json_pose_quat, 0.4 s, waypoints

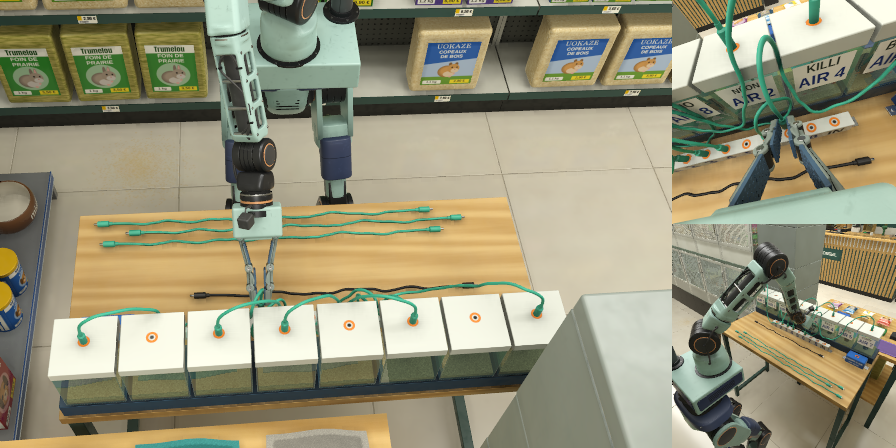R 649 -89 916, 70 0 -71, 0 -100 0, 12. Camera 1407 -89 2280, -56 10 -82, 9 99 6
{"arm": {"position": [0.649, -0.089, 0.916], "rotation": [0.002, -0.926, 0.001, -0.378], "gripper": 0.012}}

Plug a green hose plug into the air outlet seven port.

{"arm": {"position": [0.649, -0.088, 0.910], "rotation": [0.002, -0.924, 0.001, -0.382], "gripper": 0.000}}
